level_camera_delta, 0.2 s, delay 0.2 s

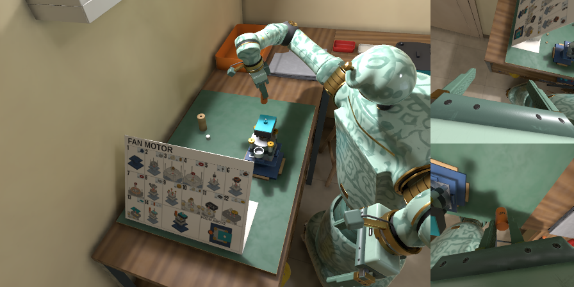R 110 699 931, 27 96 6, -19 0 98, 26. L 180 593 255, -47 86 19, 36 -1 93, 110. Base. Camera 1728, -8 72 69, 99 11 0

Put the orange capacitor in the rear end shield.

R486443420499480499495 L500500500500500500500 B500500500
